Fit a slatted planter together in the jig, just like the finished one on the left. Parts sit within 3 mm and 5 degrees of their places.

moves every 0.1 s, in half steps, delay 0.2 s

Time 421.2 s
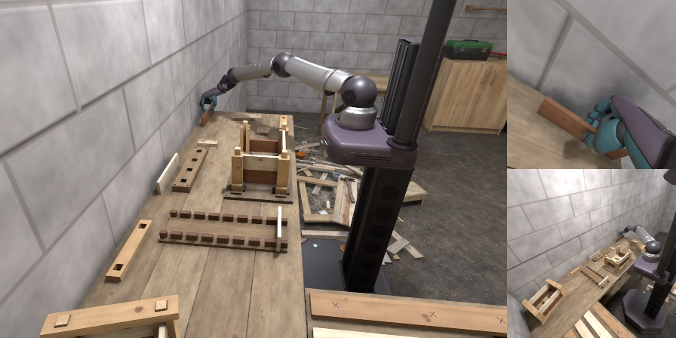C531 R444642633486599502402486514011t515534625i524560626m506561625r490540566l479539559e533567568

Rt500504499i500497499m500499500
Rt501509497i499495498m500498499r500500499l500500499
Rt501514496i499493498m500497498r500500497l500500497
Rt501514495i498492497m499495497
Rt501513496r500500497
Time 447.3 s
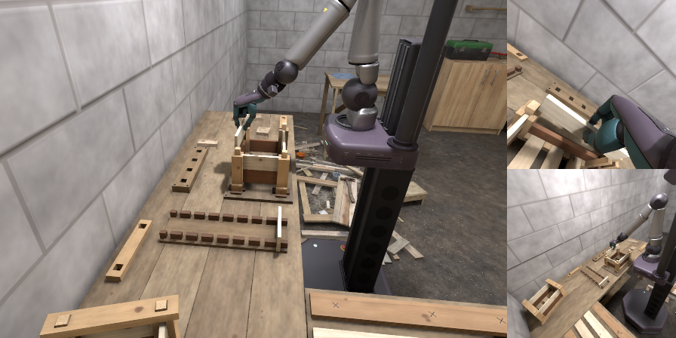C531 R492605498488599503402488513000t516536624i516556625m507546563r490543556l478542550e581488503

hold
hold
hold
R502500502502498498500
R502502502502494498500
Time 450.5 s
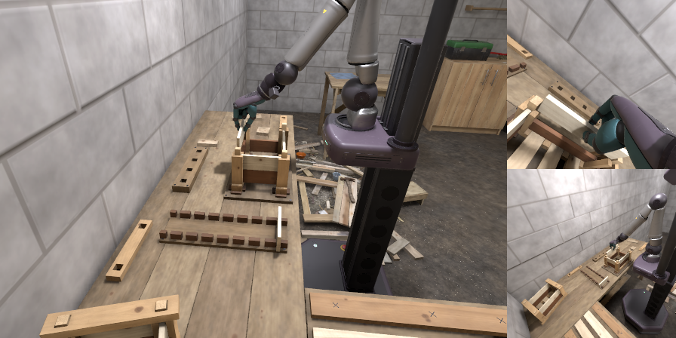C531 R493606498488599505401488508000t516536624i516556625m507546563r490543556l478542550e579488503

R502504502
hold
hold
hold
hold
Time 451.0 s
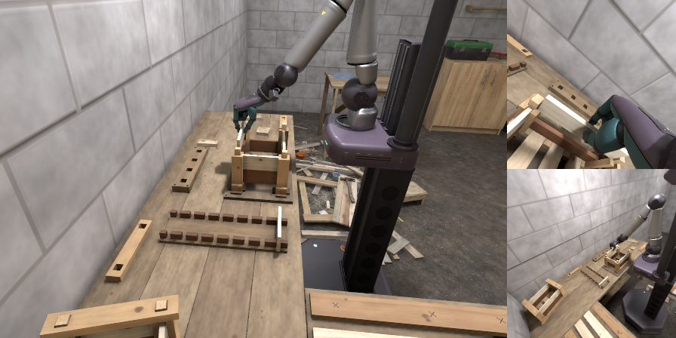C531 R493608498488599505401488508000t516536624i516556625m507546563r490543556l478542550e578489504

R500518502
R500536502
R500554502t500512496
R502558502
R502552500
R502542500498500500500
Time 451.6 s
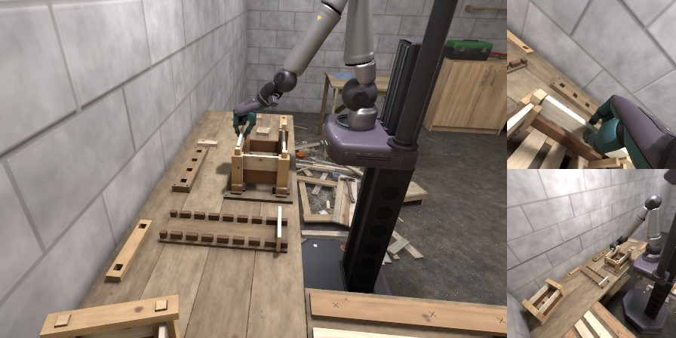C531 R492613498489599506401488508000t516536624i516556625m507546563r490543556l478542550e572490505

R502526500
hold
hold
hold
hold
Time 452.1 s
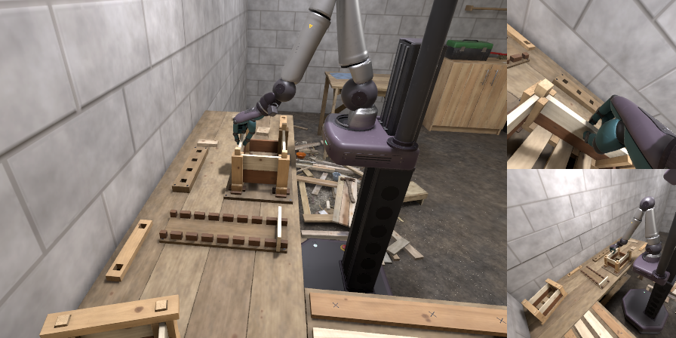C531 R492620498488599505401488509000t515536624i516556625m507546563r490543556l478542550e562493510

Rt501509498i501492498
R502500502t500503499i500497499
R502498502t500499500i500501500
Rt500496500i500503500
R502496502t500495500i500505500
Rt500493500i499507500m500498504r500498503l500498504
Rt500496500i499505500m500499504r500497504l500499503
R502498500m500500506r500498507l501498506
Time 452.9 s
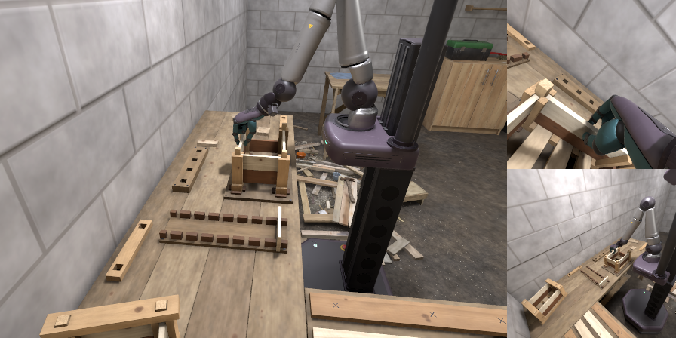C531 R492620498489599505401488508005t515533624i516559626m507546563r490543556l478542550e562493510

Rm500500503l501499503
Rm500498505r500500504l500500502
R502498502m500498504r500500502l500500502
R502486502m499500505r500500502
R502472502m499500502r500500502
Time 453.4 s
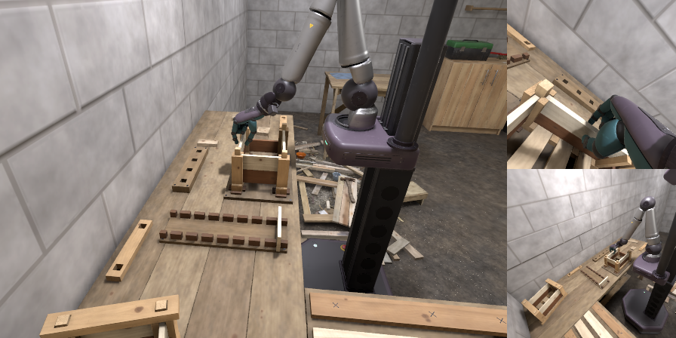C531 R492619497489599505401488508010t515529624i515565626m507544569r490540564l478540556e563492509

R502456502m500501502l500500502
R502450502
R502454502l501500501
R502462500
R502476500
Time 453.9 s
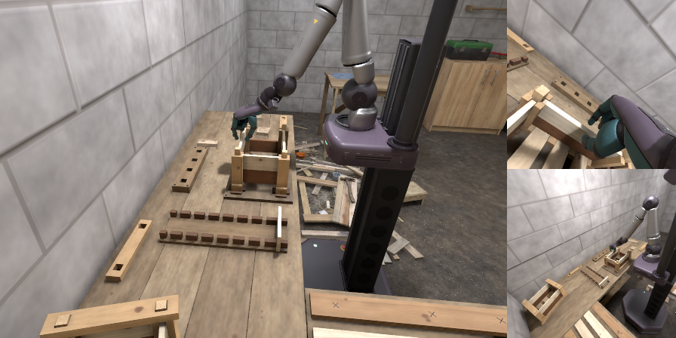C531 R492614498489599505401488509010t515529624i515565626m506543574r490540566l478539559e569490507

hold
hold
hold
hold
Rt500499501i500502501
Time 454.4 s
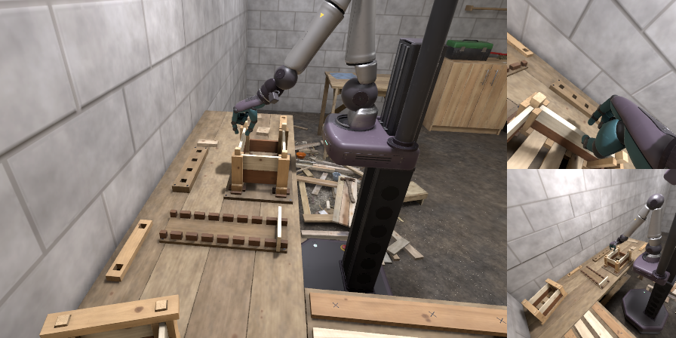C531 R493610497488599505401488508010t515529624i515565626m507543574r490540566l479539559e575489505

Rt500491502i500512502m499501511
Rt500476502i502525501m498513533
Rt500466500i505533499m498538547
Rt500469497i504527497m498557537
Ri507516497m502543518
Rm502526502
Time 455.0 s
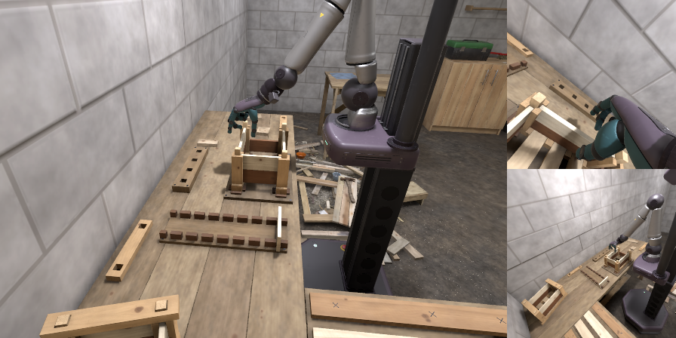C531 R493610497488599505401488508051t515507627i517590628m505556608r490540566l479539559e575489505

Rt500497499m502512499
hold
R504488497t500511501i500488501m500488500
R507470489t500516501m500488500
R513458462500500498500t500515501i500488500m500488500
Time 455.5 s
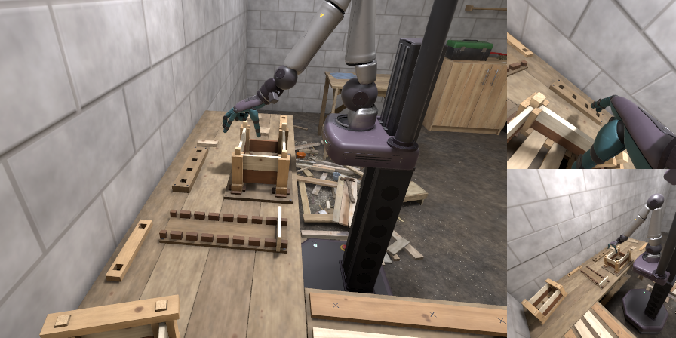C531 R493610497489599505401488508096t515488623i524605625m506606625r490540566l479539559e575489505

R524458426t500512500i500490500m500488500
R538472392497500496500t500513500i500489500m500488500
R547490369497500494500t500513500i500489500m500488500
R553506356497500492500t500511500i500489500m500488500
R554516349497500492500t500509500i500488500m500488500
